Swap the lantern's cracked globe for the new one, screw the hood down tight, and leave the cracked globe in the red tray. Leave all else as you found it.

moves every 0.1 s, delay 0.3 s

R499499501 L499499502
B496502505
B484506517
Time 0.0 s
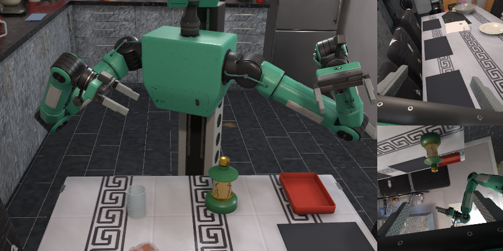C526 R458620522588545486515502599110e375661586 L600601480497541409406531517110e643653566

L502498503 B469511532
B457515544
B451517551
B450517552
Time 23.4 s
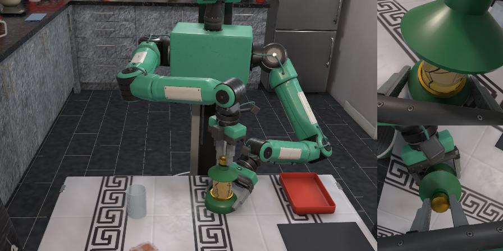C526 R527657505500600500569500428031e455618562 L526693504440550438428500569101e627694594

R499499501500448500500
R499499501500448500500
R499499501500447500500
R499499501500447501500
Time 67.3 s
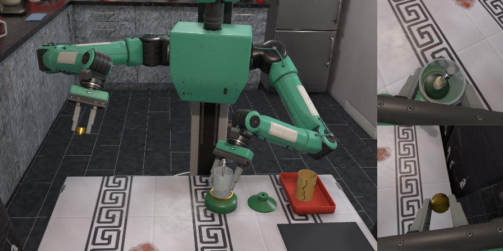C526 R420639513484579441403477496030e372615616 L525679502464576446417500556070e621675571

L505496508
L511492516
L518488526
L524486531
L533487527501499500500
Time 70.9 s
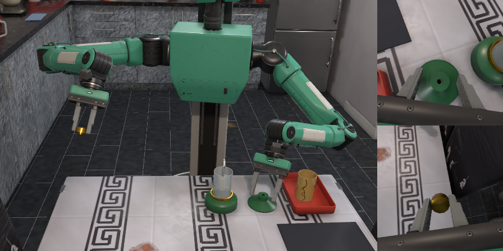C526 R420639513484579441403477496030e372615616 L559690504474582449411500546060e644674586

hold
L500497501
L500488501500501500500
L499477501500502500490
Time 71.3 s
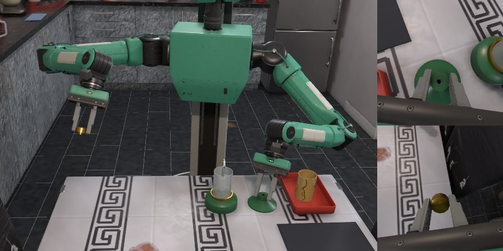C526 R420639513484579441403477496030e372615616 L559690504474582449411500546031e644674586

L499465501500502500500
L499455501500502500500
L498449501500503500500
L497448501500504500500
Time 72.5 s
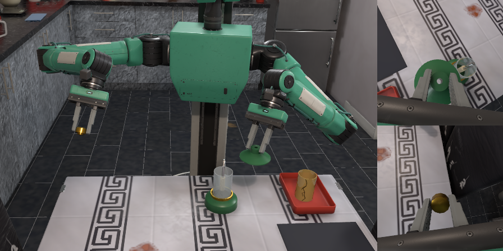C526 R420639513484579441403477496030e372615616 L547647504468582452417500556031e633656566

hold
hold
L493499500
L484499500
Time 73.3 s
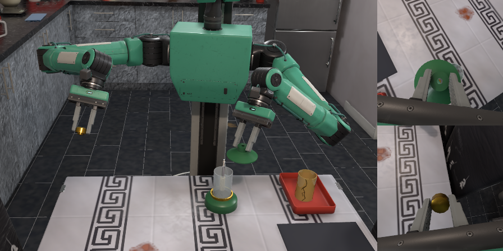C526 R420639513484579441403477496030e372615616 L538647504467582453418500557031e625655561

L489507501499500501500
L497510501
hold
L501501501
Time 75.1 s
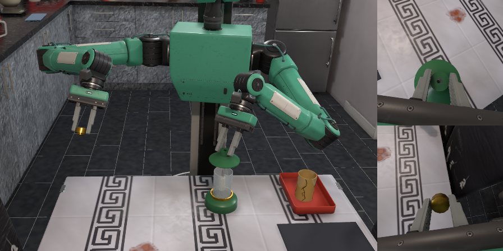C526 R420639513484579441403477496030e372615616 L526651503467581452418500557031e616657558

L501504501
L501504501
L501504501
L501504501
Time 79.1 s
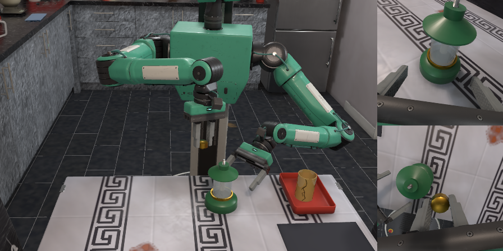C526 R513644503499599490412494454030e441607564 L539683516439550438429500570110e648680598

R511502500
hold
R499499501500500499500
hold
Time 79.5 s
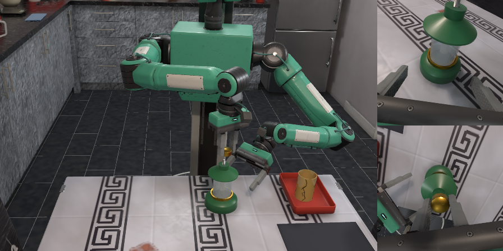C526 R529648502500600500415499448030e459609562 L539683516439550438429499570110e647680598

hold
hold
R498498502 L499499501
L498499501
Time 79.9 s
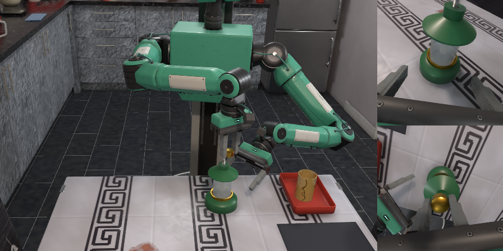C526 R530649501500600500415500447030e460609562 L539683516439550438429499570110e647680598

R498499501
hold
R499499501
hold
L496501498
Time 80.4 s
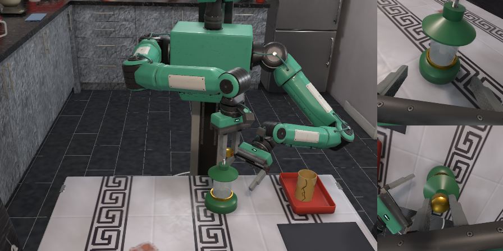C526 R530649502500600500415500447030e459609562 L538683516439550438429499570110e647680598

L491506493
L486510487
L483512484
L482513483499499499500
L483513484
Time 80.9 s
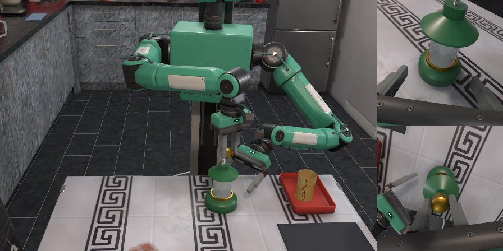C526 R530649502500600500415500447030e459609562 L536685514439550438429499570110e645682597

L485511486
L487509488
L491506492
L496502497
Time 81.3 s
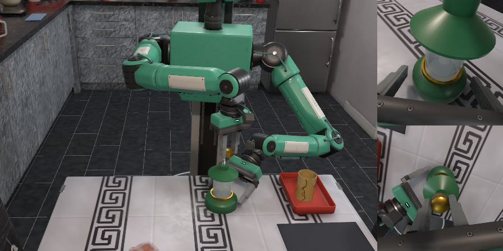C526 R529649501500600500415500447030e459609562 L529691506440550438428501570110e636686593

hold
hold
R495501508 L500499501500500500460
R492505513 L500499500500500500460
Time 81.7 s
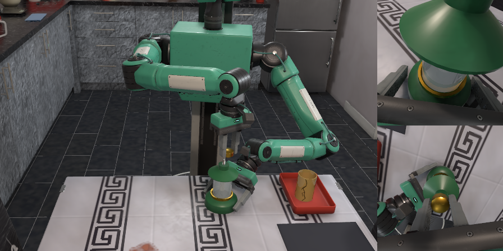C526 R530649501500600500415500447030e459609562 L526694503440550438428501570110e632688591

R493508510 L499498501500500500460
R497509505501500500500
R499506502
L500500501500500500460
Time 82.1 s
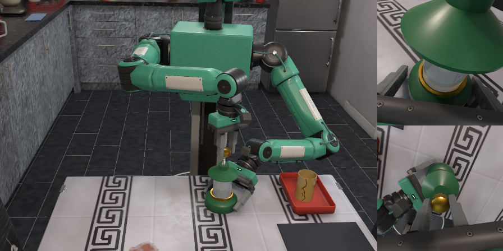C526 R528650505500600499415500447030e456610562 L526694503440550438428500570110e632687591

L500499500500500500490
L500499500500500500490
L500499500500500500490
hold
R499499501
hold
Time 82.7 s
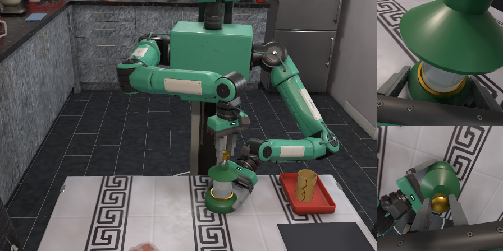C526 R528653505500600500415500447030e455611562 L526694503440550438428500570101e632688591

hold
R499500501
R499502500
R499504500
R499504501
R499504501
R499504501
R499505501
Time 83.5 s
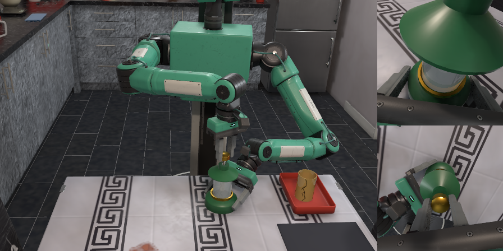C526 R527654505500600500415500447030e455612562 L526694503440550438428500570101e632687591

R499504501
R500503501
hold
R499499501 L499499501
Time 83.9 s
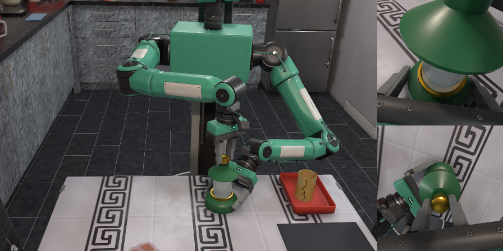C526 R527656505500600500415500447030e454613562 L526694503440550438428500570101e632687591

hold
hold
hold
hold
hold
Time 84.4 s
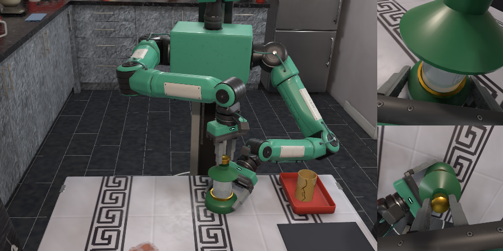C526 R527656505500600500415500447030e454613562 L526694503440550438428500570101e632687591

R499499501499522500500
R499499501499543500500
R499499501499551500500
R499499501499552500500
R499499501499552500500
R500499501499552500500
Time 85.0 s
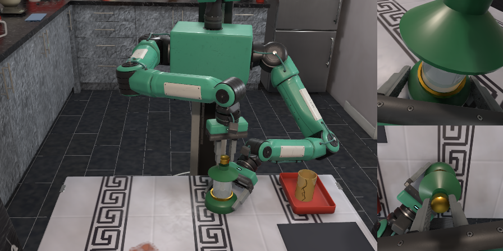C526 R527656505500600500401500486030e454613562 L526694503440550438428500570101e632688591

R500499501499551500500
R500499501499551500500
R499500502499552500500
R499500502499552500500
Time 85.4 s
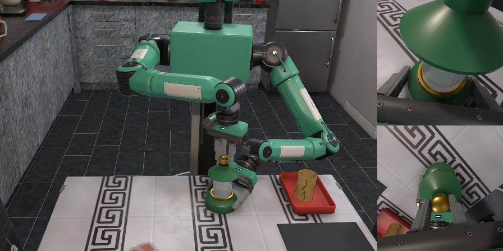C526 R527656505500600500420500559030e454614562 L526694503440550438428500570101e632688591

R500500501499552500500
R500500501499552500500e504506499
R500500501499552500500
R499500501498552500500
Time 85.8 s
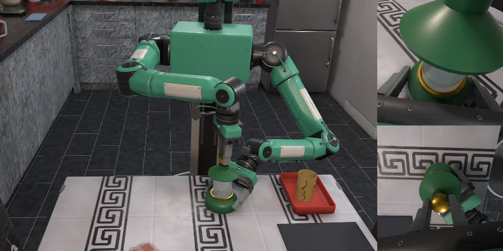C526 R527656505500600500484500599030e454614562 L526694503440550438428500570101e632688591

R499500501498551500500
R499500501499552500500
R500500501499552500500
R500500501498552500500
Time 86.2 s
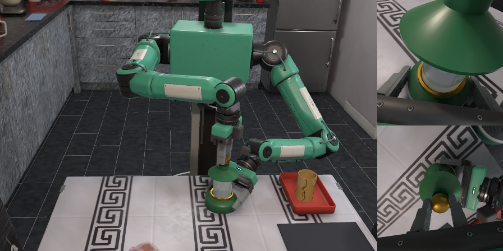C526 R527657505500600500558500581030e455615562 L526694503440550438428500569101e632687591

R500500501498552500500
R499500501499551500500
R499500501499552500500
R499500501499552500500
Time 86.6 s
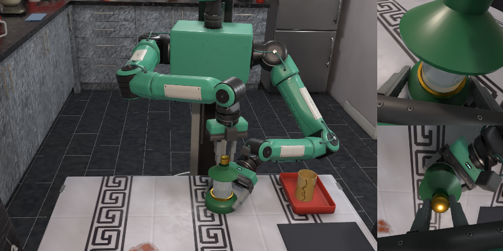C526 R527657505500600500599500517030e454616562 L526694503440550438428500570101e632687591

R499500501500552500500
R499500501500552500500
R499500502499551500500
R499500502499551500500
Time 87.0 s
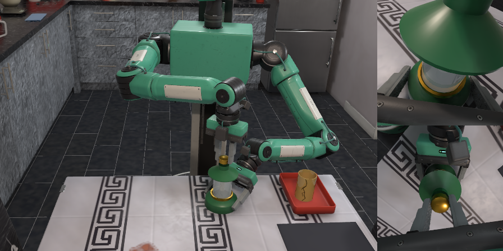C526 R527657505500600500582500443030e454617562 L526694503440550438428500570101e632687591

R499500502499552500500
R499500502499549500500
R499500502499530500500
R499500501500511500500
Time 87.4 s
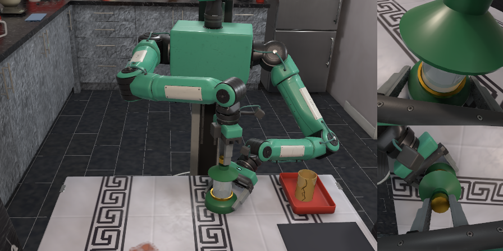C526 R527657505500600500519500402030e455618562 L526694503440550438428500570101e632687591

hold
R499500502
R499499501
R499499501
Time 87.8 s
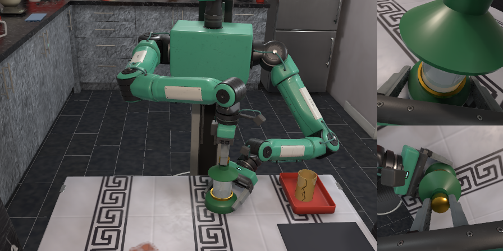C526 R527657505500600500481500402030e455618562 L526694503440550438428500570101e632687591

hold
hold
R499499501500500500512
hold
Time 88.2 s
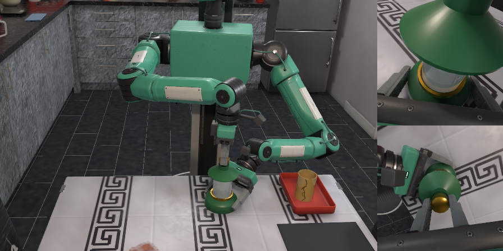C526 R527657505500600500482500402030e455618562 L526694503440550438428500570101e632687591

R499499501499499500500
R499499502499482500500
R499500502500461500500
R499500502500451500500
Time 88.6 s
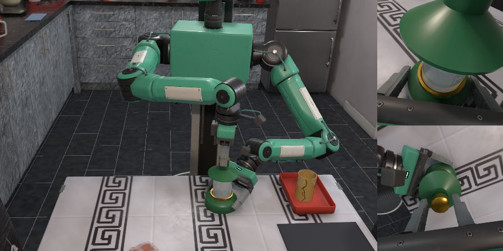C526 R527657505500600501482500402042e455618562 L526694503440550438428500570101e632687591

R499499502500449500500
R499499501500448500500
R499499501500448500500
R499499501500448500500
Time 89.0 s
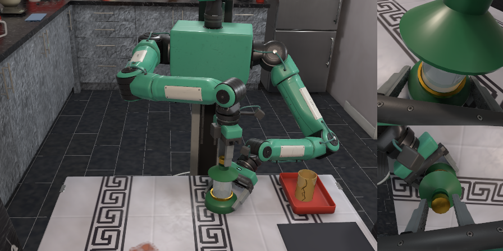C526 R527657505500600500537500407042e455618562 L526694503440550438428500570101e632687591

R499498501500448500500
R499499501500449500500
R499499501500448500500
R499499501500448501500
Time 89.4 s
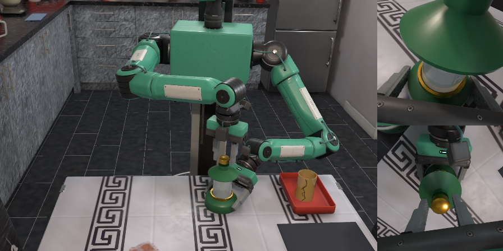C526 R527657505500600500592500460042e454616562 L526694503440550438428500570101e632687591

R499499501500448501500
R499499502501448500500
R499499502501448500500
R499499501500448500500
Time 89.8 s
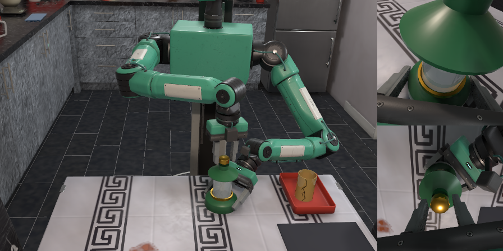C526 R527657505499600499593501536042e454615562 L526694503440550438428500570101e632687591

R499499501500448500500
R499498501501449500500
R499498501501449500500
R500499501500448500500
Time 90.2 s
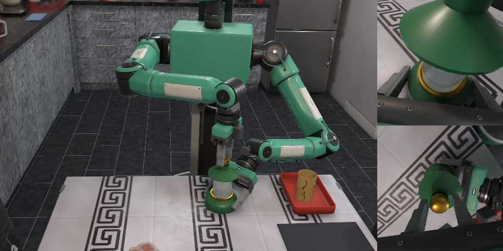C526 R527657505499600500541501591042e454614562 L526694503440550438428500570101e632687591

R499499501500448500500e502504500
R499499501500448500500
R499499501501448500500
R499498502500448500500
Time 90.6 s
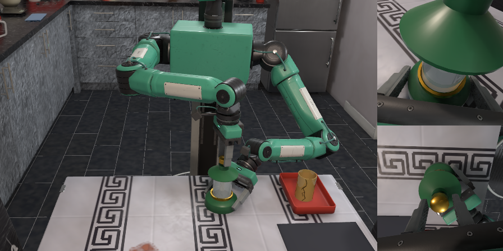C526 R527657505500600500465500594042e454613562 L526694503440550438428500570101e632687591

R499499502500448500500
R499499501500448500500
R500499501501449500500
R499499501501449501500
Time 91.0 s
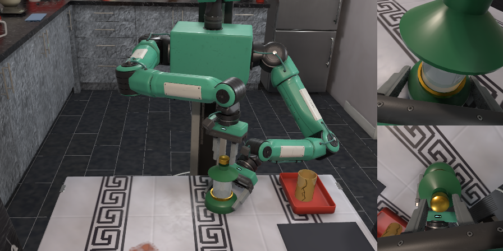C526 R527657505500600499409500542042e454613562 L526694503440550438428500570101e632687591

R499499501500450501500
R499499502500465500500
R499499502500486500500
hold
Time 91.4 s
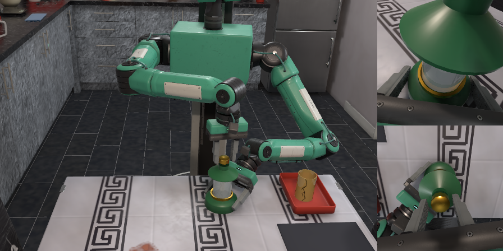C526 R527657505499600500406499467042e454613562 L526694503440550438428500570101e632688591

R499499501500500500500
hold
R499499501500500500460
R499499501500500500460
R499499501500500500466
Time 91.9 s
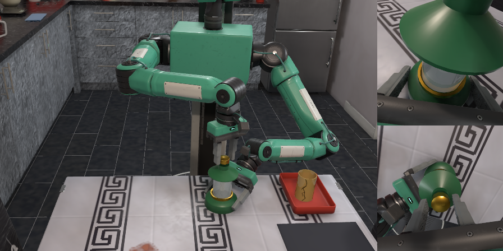C526 R527657505499600500415499447042e454612562 L526694503440550438428500570101e632688591

hold
R500499501500502500500
R500499501499518500500
R500499502499538500500
R499500501499549499500
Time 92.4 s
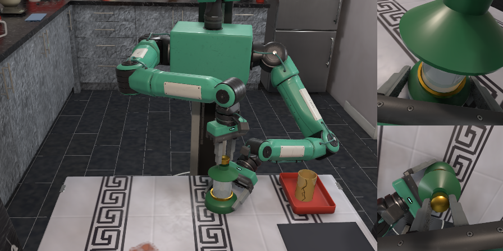C526 R527657505499600500415500447031e454613562 L526694504440550438428500569101e632687591

R499500501499551499500
R499499501499552500500
R499499501500552500500
R499499501499552499500
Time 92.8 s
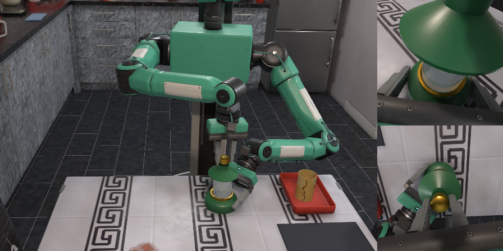C526 R527657505500600500400500492031e454613562 L526694504440550438428500570101e632688591

R499499501499552500500
R499499501499552500500
R499499502499551500500
R499499502499551499500
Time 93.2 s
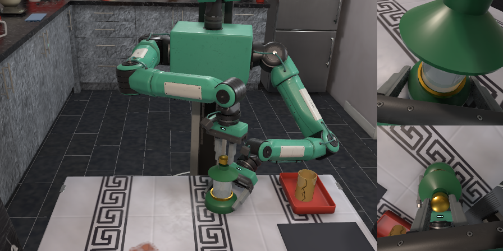C526 R527657505500600500423500564031e454613562 L526694504440550438428500570101e632688591

R499499502499552499500
R499500501499552500500
R499500501499552500500
R499500502499552500500e501506500
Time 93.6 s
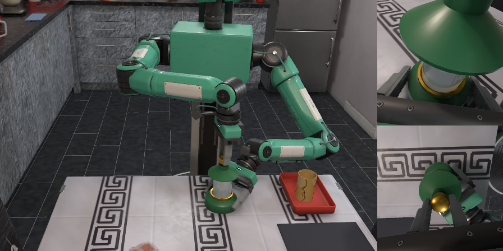C526 R527657505500600500490500599031e454613562 L526694504440550438428501570101e632688591

R499499502499552500500
R499500502499552500500
R499500502499552500500
R499500502499551500500
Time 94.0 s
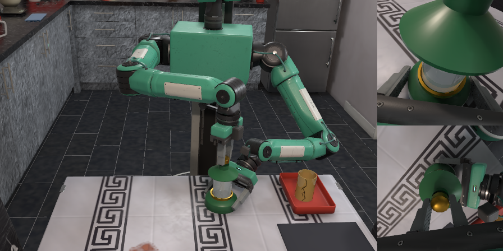C526 R527657505500600500563500578031e454613562 L525693504440550438428501570101e632687591

R499500502500552500500
R499500502500552500500
R499500502500552500500
R499500502500551500500
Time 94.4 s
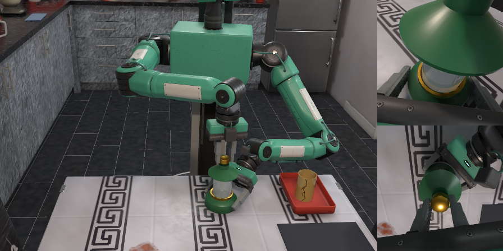C526 R527657505500600500599500512031e454614562 L525693504440550438428501570101e632687591

R500500502500552500500
R500499502500552500500
R500499502500552500500
R500499502500552500500
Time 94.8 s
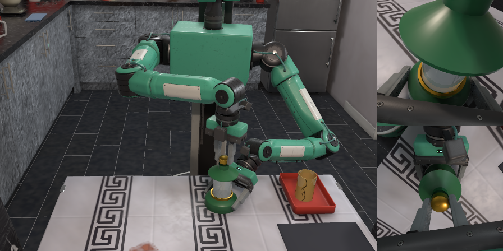C526 R527657505500600500579500439031e454615562 L525693504440550438428500570101e632687591

R500499502500550500500
R500499502500534500500
R500499502500514500500
hold
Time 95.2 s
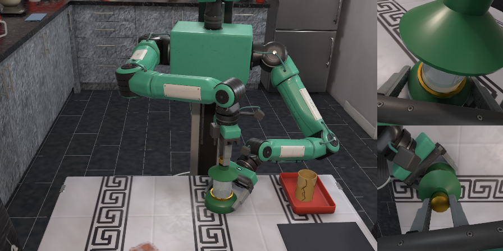C526 R527657505500600500513500401031e454615562 L526694504440550438428500570101e632687591

R500499502500500500500
hold
R499500502500500500511
hold
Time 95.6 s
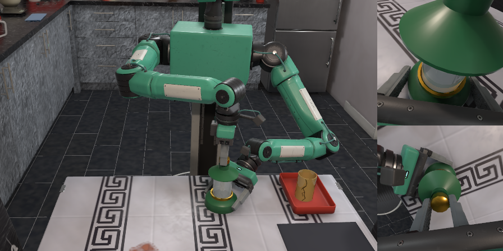C526 R527657505500600500482500402031e454615562 L526693504440550438428500570101e632687591

R499499501500499500500
hold
R499499501500498500500
R499499501500483500500
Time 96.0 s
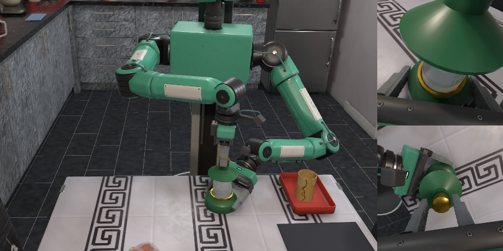C526 R527657505500600500482500402042e454615562 L526694504440550438428500570101e632687591

R499499501500462500500e503503499
R499499501500451500500
R499499501500449500500
R499499501500448500500
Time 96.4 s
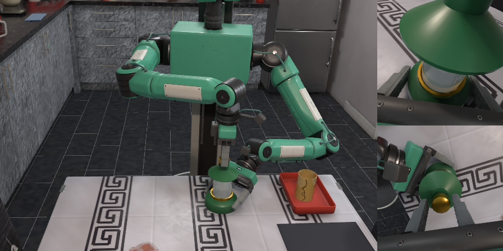C526 R527657505500600500500500400042e454615562 L526694504440550438428500570101e632687591

R499499501500448500500
R499499501500448500500
R499499501500448500500
R499499501500448501500
